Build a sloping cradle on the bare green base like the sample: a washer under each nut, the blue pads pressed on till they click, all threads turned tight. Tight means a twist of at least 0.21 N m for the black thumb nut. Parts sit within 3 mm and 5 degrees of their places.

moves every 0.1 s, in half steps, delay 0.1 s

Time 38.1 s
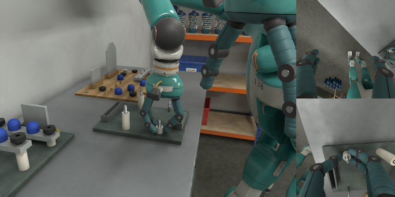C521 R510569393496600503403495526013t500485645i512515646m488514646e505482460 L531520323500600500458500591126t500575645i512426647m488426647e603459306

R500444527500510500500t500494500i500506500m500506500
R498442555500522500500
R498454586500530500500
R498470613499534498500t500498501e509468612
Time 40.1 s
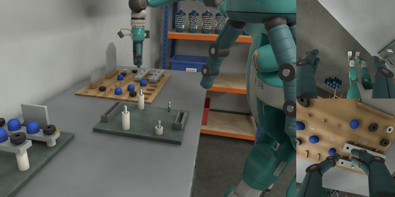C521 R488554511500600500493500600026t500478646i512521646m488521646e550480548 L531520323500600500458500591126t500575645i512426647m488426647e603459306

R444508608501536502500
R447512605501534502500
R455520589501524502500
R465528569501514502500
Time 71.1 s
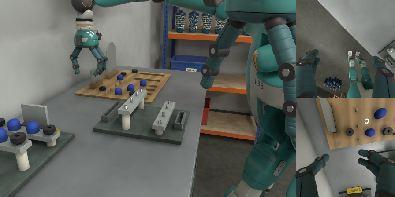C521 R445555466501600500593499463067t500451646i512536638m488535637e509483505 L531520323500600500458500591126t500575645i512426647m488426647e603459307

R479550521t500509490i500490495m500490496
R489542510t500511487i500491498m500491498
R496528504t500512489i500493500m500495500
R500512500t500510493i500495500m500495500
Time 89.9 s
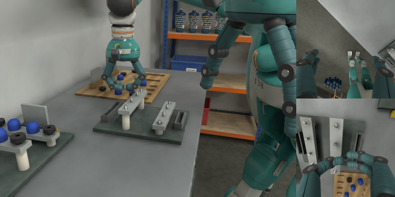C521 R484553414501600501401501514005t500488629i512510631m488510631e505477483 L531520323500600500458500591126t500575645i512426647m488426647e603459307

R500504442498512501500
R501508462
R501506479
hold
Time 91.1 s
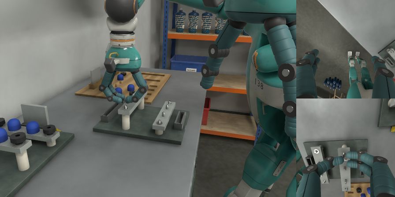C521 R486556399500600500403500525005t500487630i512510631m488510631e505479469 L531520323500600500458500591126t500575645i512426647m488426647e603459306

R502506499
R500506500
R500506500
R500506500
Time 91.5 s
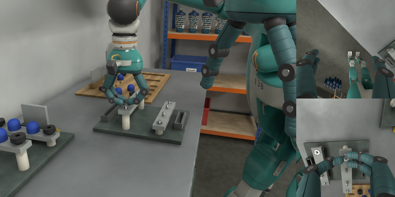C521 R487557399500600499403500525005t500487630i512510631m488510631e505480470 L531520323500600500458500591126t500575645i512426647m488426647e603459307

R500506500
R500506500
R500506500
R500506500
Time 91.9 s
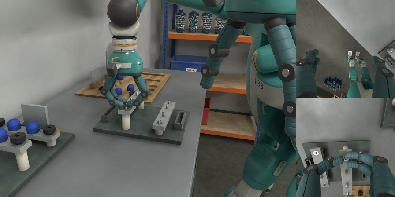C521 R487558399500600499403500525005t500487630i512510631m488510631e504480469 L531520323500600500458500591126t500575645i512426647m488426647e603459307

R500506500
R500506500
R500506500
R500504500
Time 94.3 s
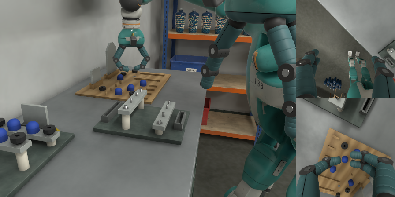C521 R485552467500600500403500475019t500482630i512517631m488517631e523477526 L531520323500600500458500591126t500575645i512426647m488426647e603459307

R499500628500472500500
R498500626502472499500
R498500626502472499500
R499504623500472500500
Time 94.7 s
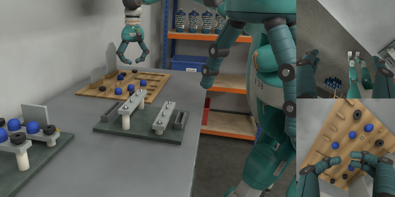C521 R485551495500600500410500456019t500482630i512517631m488517631e539478541 L531520323500600500458500591126t500575645i512426647m488426647e603459306

R500516621501472502500
R499528610503474501500e540508522
R498542586
R497552557500496500500
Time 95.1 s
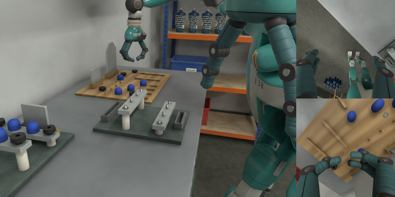C521 R485556520500600500420500439019t500482630i512517631m488517631e551479548 L531520323500600500458500591126t500575645i512426647m488426647e603459307

R499552534
R500540513
R502522504
hold
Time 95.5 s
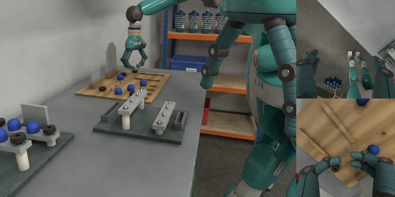C521 R485566527500600500421500439019t500482630i512517631m488517631e551479548 L531520323500600500458500591126t500575645i512426647m488426647e603459307

R500500500
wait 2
R499504498
R499510498
R500512500
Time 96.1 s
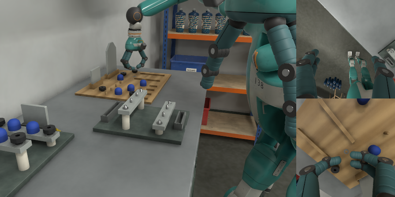C521 R484567527500600500421500439019t500482630i512517631m488517631e551479548 L531520323500600500458500591126t500575645i512426647m488426647e603459307

R500512500500498500500
R499510498
R499510498
R500512500
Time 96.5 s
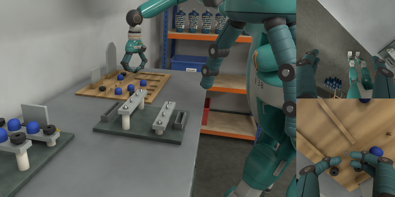C521 R484569527500600500421500438019t500482630i512517631m488517631e550479548 L531520323500600500458500591126t500575645i512426647m488426647e603459307

R500512500
R500512500
R500510500
R500510500
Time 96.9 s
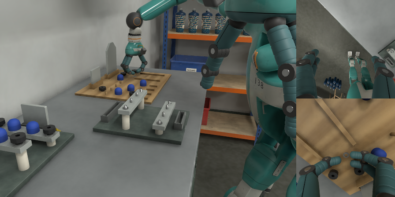C521 R485572527500600500421500438019t500482630i512517631m488517631e548479547 L531520323500600500458500591126t500575645i512426647m488426647e603459307

R500510500
R500510500
R500510500
R500510500
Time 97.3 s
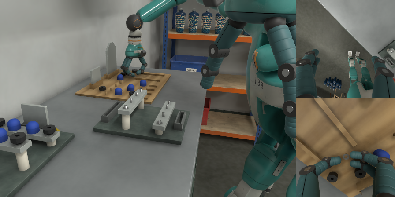C521 R484574526500600500421500438019t500482630i512517631m488517631e547480547 L531520323500600500458500591126t500575645i512426647m488426647e603459307

R500508500
R500508500
R500508500
R500500500
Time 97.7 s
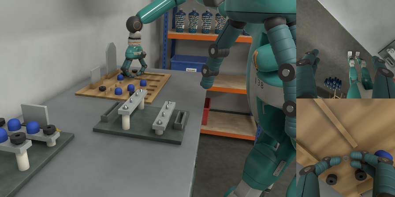C521 R484576526500600500421500438018t500482630i512517630m488517630e547480546 L531520323500600500458500591126t500575645i512426647m488426647e603459307

hold
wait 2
Rt500499500
hold
Rt500504500i500496500m500496500
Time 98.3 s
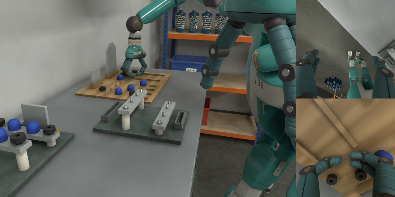C521 R484576526500600500421500438019t500481630i512517631m488517631e547480546 L531520323500600500458500591126t500575645i512426647m488426647e603459307

Rt500505500i500495500m500495500
R500502500m500495500
R500504500t500504500i500495500m500495500
R501506502t500503500i500495500m500495500
Rt500503500i500495500m500495500
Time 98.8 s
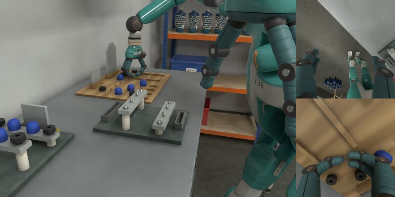C521 R484576526500600500421500438009t500486629i512512630m488512630e546480546 L531520323500600500458500591126t500575645i512426647m488426647e603459307

R500504500t500503500i500495500m500495500
Rt500499500i500495500m500495500
Ri500495500m500495500
R501504502t500502499i500499499m500499499
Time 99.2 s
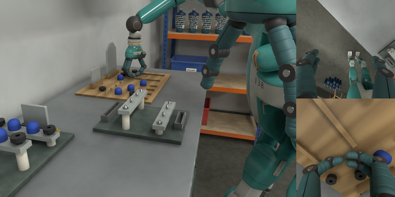C521 R484576526499600500421500438005t500487630i512509631m488508631e546480546 L531520323500600500458500591126t500575645i512426647m488426647e603459307

Rt500505498i500498498m500498498
hold
hold
hold
R500494500
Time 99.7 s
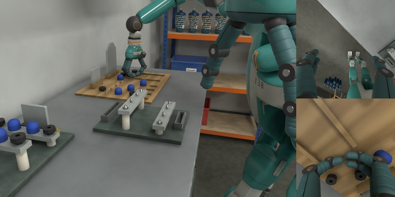C521 R484576526500600500421500438005t500487630i512509631m488508631e546480546 L531520323500600500458500591126t500575645i512426647m488426647e603459307

R501486502
R502470499500502500500
R503456492500506500500
R508442471500514500500
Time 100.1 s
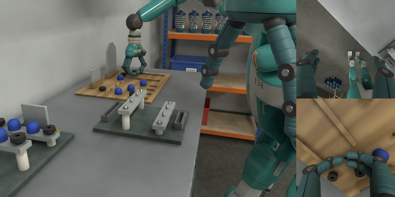C521 R484572526500600500421500439005t500487630i512509631m488508631e548479547 L531520323500600500458500591126t500575645i512426647m488426647e603459307

R514436448500522500500
R523448420500526500500
R532464395500530500500
R537480381502532499500
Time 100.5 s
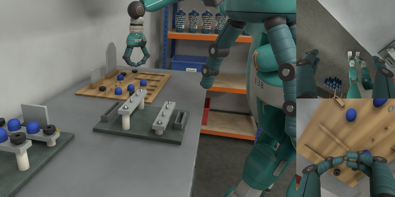C521 R488560515499600500413500451005t500487630i512509631m488508631e551478548 L531520323500600500458500591126t500575645i512426647m488426647e603459307

R537492377499534498500
R537498377499534498500
R537500377500534500500
R538502374500534500500
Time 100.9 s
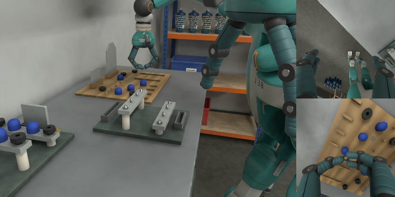C521 R496557489500600501403500474005t500487630i512509631m488508631e542478544 L531520323500600500458500591126t500575645i512426647m488426647e603459307

R537502377498534501500e426492436
R537500377498534501500e424488424
R539498376498534501500e424488410
R538504378499534498500e427494398
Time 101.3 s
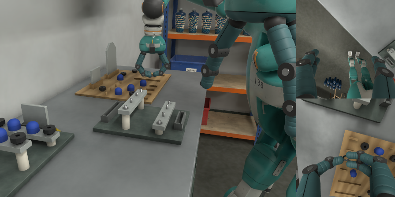C521 R505557461499600501400499499005t500487630i512509631m488508631e526476529 L531520323500600500458500591126t500575645i512426647m488426647e603459307

R534504385499532498500e437496395
R531510400498526501500e451500406
R525516420498518501500e464504419
R518520446
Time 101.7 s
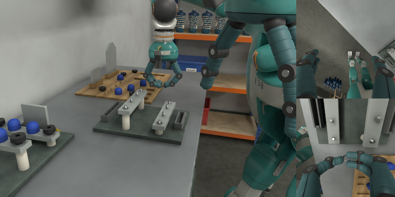C521 R513558436500600501402500522005t500487630i512509631m488508631e511476506 L531520323500600500458500591126t500575645i512426647m488426647e603459307

R510524466
R504514485
hold
hold
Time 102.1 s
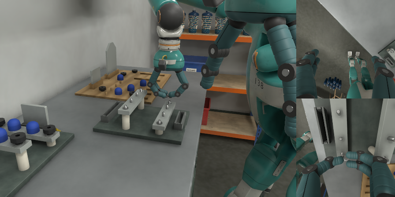C521 R516562427500600501403500525005t500487630i512509631m488508631e508478497 L531520323500600500458500591126t500575645i512426647m488426647e603459307

R500500500
hold
R502502499
R506504499
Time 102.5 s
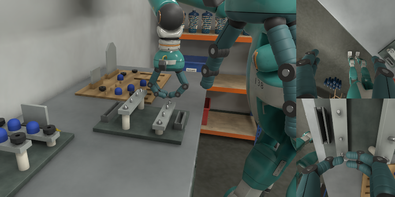C521 R516562427500600500403500525005t500487630i512509631m488508631e508478497 L531520323500600500458500591126t500575645i512426647m488426647e603459307

R508506498498500501500
R510506497
R508506498
R504506498
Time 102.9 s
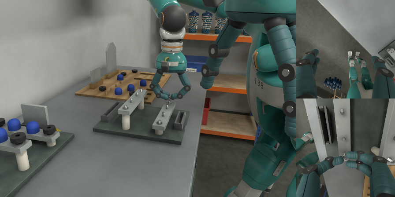C521 R518563427500600499403500525005t500487630i512509631m488508631e507478497 L531520323500600500458500591126t500575645i512426647m488426647e603459307

R499506498
R500506500
R500506500
R500506500
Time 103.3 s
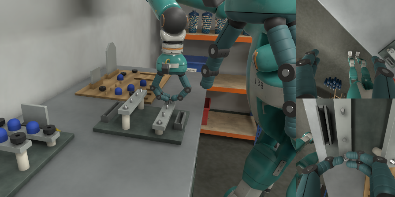C521 R518565426500600499403500525005t500487630i512509631m488508631e507479496 L531520323500600500458500591126t500575645i512426647m488426647e603459307

R500506500
R500506500
R500506500
R500506500
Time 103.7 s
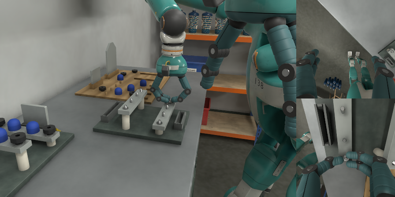C521 R518566426500600499403500525005t500487630i512509631m488508631e507479496 L531520323500600500458500591126t500575645i512426647m488426647e603459307

R500506500
R500506500
R500504500
hold
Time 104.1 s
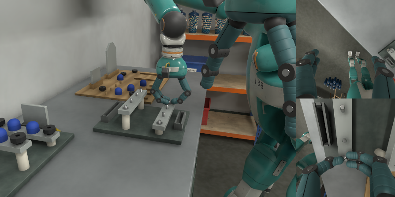C521 R518567426500600499403500525005t500487630i512509631m488508631e506480495 L531520323500600500458500591126t500575645i512426647m488426647e603459307

hold
hold
R500500500t500501498i500500499m500501499
R500498500t500497500i500505500m500506500
R500492500t500494500i500508500m500509500
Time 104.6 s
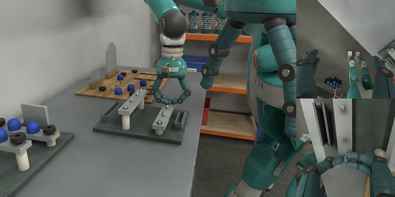C521 R518567426500600499403500525005t500487630i512509631m488509631e506480495 L531520323500600500458500591126t500575645i512426647m488426647e603459307

R498476501i500508500
R494462505498502501500i500505500
R481458525499512498500
R463462547499524498500
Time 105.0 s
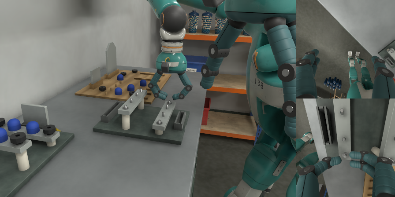C521 R517562427500600499403500526018t500482630i512517631m488517631e508478497 L531520323500600500458500591126t500575645i512426647m488426647e603459307

R443472569500534500500e534484573
R430484584502540499500
R426492588502540499500
R424500594502542499500
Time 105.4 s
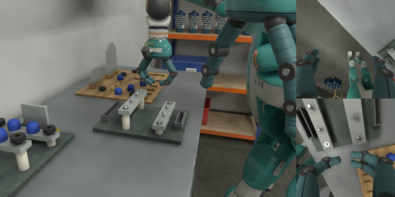C521 R506556441500600499412501548019t500481630i512517631m488518631e515475513 L531520323500600500458500591126t500575645i512426647m488426647e603458307

R424502594501542502500
R424504594501542502500
R427510587502540499500
R433520580502538499500
